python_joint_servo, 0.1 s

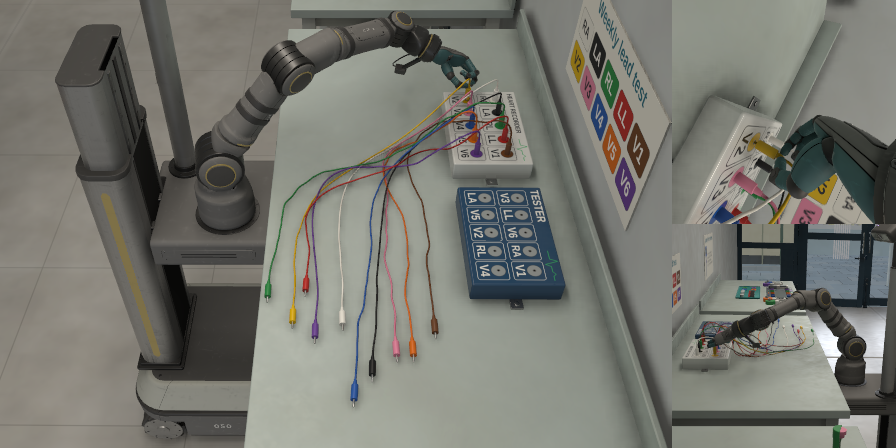R joints -10 33 34 75 -84 54 12, 622 193 934, 50 -71 -50, 78 62 -8, 0, tips 15 31 90, 15 48 91, 5 36 62. Torso joints 358. Base. Camera 332 -1189 1917, -1 69 -72, 100 1 -1
arm.servo_j([-0.175, 0.570, 0.596, 1.316, -1.473, 0.950, 0.213])
arm.gripper.move(0.000)
arm.move_thumb(0.015, 0.031, 0.090)
arm.move_index(0.015, 0.048, 0.091)
arm.move_middle(0.005, 0.036, 0.062)
torso.move(0.358)
base.move(0.000, 0.000, 0.000)

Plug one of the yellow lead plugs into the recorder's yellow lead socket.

arm.servo_j([-0.174, 0.573, 0.591, 1.325, -1.482, 0.942, 0.226])
arm.move_thumb(0.016, 0.036, 0.088)
arm.move_index(0.016, 0.043, 0.089)
arm.move_middle(0.005, 0.036, 0.061)
